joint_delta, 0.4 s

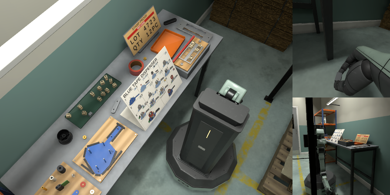R joints 6 15 67 46 -81 -48, 539 129 102, -37 35 -86, 70 71 -2, 11, tips 19 35 149, 21 76 150, 8 54 76, -13 51 67. Torso joints 45. Base. Camera -799 -36 2296, 40 29 -87, 55 -83 -2

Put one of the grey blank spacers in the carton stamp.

R514499526498467510489t501513497i502487496m500500500r500500500
